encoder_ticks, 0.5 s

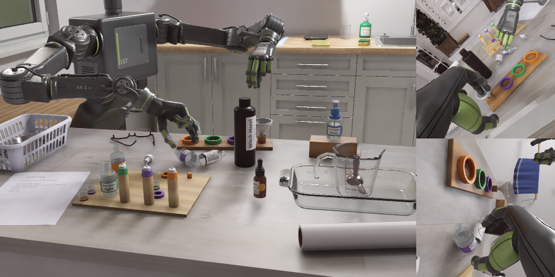R joints 54 69 -63 112 61 -34 -39, 541 -274 65, 67 -21 -72, 30 95 1, 58, tips 15 11 124, 23 83 125, 6 84 125, -10 40 66, -22 39 60. L joints 79 29 -63 72 104 -69 -40, 578 58 166, 5 -20 -98, -23 95 -21, 46, tips 15 -16 124, 24 -77 125, 6 -77 125, -10 -41 66, -21 -39 60. Torso joints 420. Base. Camera 1357 -1278 512, -56 76 -32, 81 58 -3
2664,2835,1333,3323,2739,1661,1603,58,15,11,124,23,83,125,6,84,125,-10,40,66,-22,39,60,2951,2379,1335,2862,3231,1267,1593,46,15,-16,124,24,-77,125,6,-77,125,-10,-41,66,-21,-39,60,420,0,0,2048

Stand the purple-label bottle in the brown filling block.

2647,2829,1330,3313,2723,1677,1605,55,15,12,124,23,81,125,6,82,125,-11,40,66,-21,39,59,2951,2379,1335,2862,3231,1267,1593,46,15,-17,124,24,-77,125,7,-78,125,-10,-41,66,-21,-38,60,420,0,0,2048
